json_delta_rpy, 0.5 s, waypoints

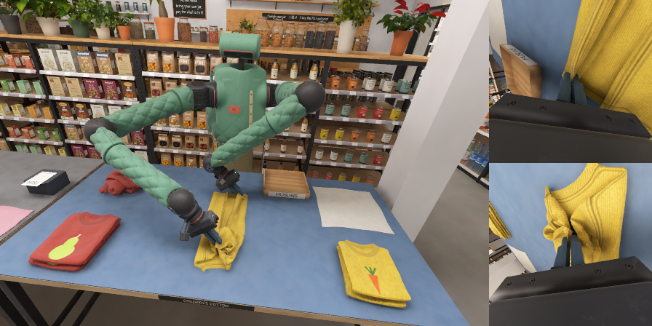R 819 -185 42, 13 56 -82, -18 -80 -57, 5. L 526 -58 29, 14 63 -76, -17 -75 -65, 4. Base. Camera 1421 -214 711, -86 16 -49, 16 99 5

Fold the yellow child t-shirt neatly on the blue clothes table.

{"right": {"position": {"x": 1.5, "y": 6.3, "z": 9.5}, "rotation": {"roll": -3.1, "pitch": 0.7, "yaw": -0.1}, "grip": 0.06}, "left": {"position": {"x": 1.0, "y": 3.7, "z": 0.0}, "rotation": {"roll": -0.8, "pitch": 0.2, "yaw": 0.0}, "grip": 0.05}}
